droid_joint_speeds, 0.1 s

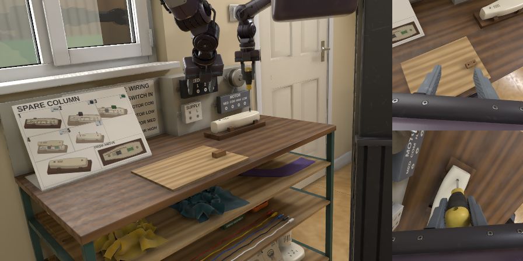R joints 29 87 -48 67 -71 4 159, 344 -653 986, 0 -1 -100, -100 -2 0, 33. L joints 96 22 -128 122 -16 -32 -72, 379 -81 1027, 33 -57 -75, -86 -50 0, 55. Torso joints 882. Base. Camera 17 939 1182, 34 -90 -26, -94 -33 -8

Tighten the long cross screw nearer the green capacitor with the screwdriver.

[0.00, 0.04, 0.00, 0.05, -0.01, 0.01, -0.29, 1.00, 0.00, 0.01, -0.01, 0.01, 0.01, -0.01, -0.01, 0.50, 0.001, 0.000, 0.000, 0.00]
